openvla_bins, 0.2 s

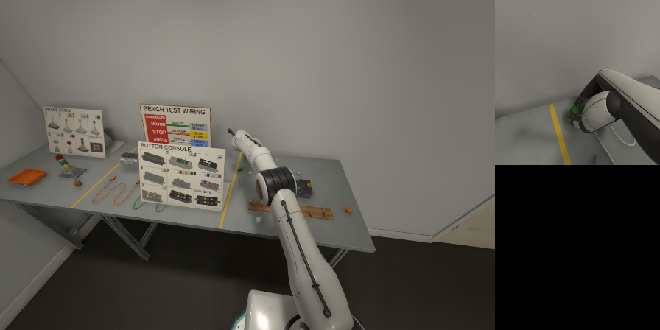R 7 -70 1136, -21 49 85, 77 -45 45, 9, tips 21 45 177, 22 89 178, 10 62 92, -14 58 82, -30 58 74. Base. Head 8 41. Camera 1578, 0 -75 -66

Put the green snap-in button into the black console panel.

129 128 126 128 128 128 0 128 128 128 128 128 128 128 129 127 128 128 128 128 128 128 128 128 128 128 128
